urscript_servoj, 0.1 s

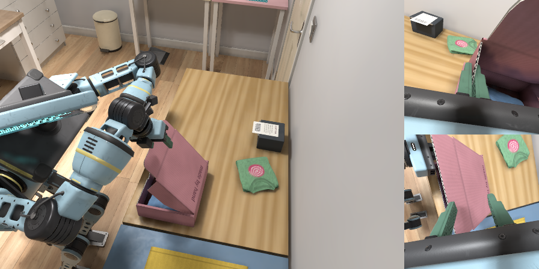R joints 149 18 -72 83 -76 90 -21, 538 1 1101, 25 38 -89, 96 -1 26, 54. L joints 142 42 -104 139 -156 95 106, 546 157 954, 96 5 -29, 7 -100 5, 2. Torso joints 266. Base. Camera 769 -618 1813, -11 69 -71, 98 20 4
servoj([2.6043, 0.3161, -1.2617, 1.4431, -1.3271, 1.5788, -0.3629]) # right
rq_move(129) # right
servoj([2.4778, 0.7254, -1.8130, 2.4266, -2.7199, 1.6501, 1.8540]) # left
rq_move(249) # left
set_torso([0.266])
set_base([0.000, 0.000, 0.0000])

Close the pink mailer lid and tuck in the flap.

servoj([2.5963, 0.3071, -1.3042, 1.4287, -1.3324, 1.5355, -0.3811]) # right
servoj([2.4770, 0.7226, -1.8125, 2.4220, -2.7069, 1.6531, 1.8526]) # left
rq_move(248) # left
